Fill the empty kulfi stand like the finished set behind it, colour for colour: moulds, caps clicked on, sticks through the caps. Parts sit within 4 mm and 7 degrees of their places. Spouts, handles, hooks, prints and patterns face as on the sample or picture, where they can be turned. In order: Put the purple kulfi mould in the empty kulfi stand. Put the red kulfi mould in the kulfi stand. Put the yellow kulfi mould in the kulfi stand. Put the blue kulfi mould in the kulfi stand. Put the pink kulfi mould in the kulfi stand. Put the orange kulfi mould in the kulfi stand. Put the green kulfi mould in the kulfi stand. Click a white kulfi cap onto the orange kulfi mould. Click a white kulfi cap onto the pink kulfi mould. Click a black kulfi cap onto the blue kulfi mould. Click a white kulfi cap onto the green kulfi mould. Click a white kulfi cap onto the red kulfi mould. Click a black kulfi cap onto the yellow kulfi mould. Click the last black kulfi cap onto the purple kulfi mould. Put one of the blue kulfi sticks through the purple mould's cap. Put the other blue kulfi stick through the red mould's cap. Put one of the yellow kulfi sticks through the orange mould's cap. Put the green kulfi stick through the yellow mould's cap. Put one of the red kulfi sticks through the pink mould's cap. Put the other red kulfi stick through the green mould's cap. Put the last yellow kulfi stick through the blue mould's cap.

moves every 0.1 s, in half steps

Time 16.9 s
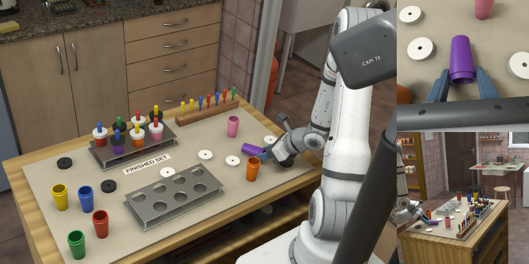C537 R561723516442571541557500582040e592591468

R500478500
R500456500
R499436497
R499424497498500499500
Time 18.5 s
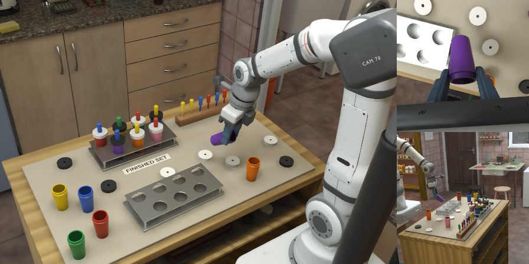C537 R531687488490599506560501580040e582575421

R443502444475502468500
R441502443475504470500
R440502443475504470500
R438504440475502470500
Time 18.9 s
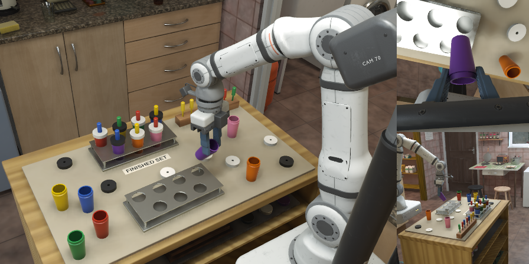C537 R518687476513598488562501578040e570578429

R436506440475502470500
R435504439475502470500
R431506436476502471500
R426508432476502471500
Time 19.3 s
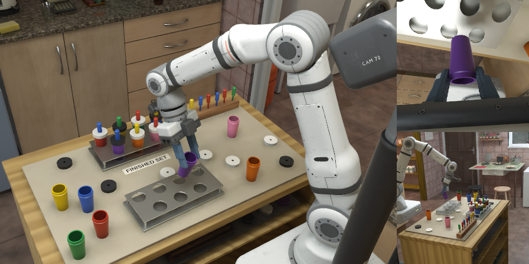C537 R504688463535589472563500578040e552584436

R423512430476502471500
R422518432477502475500
R433526443482502479500
R456528461488502487500
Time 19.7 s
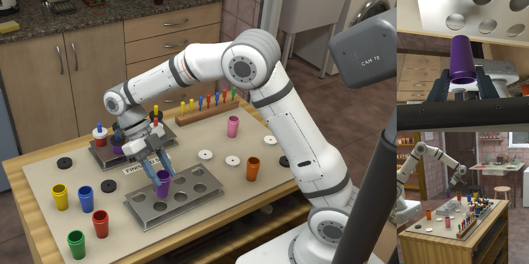C537 R488693450550577459564499577040e532596440

R478526479492502493500
hold
hold
hold
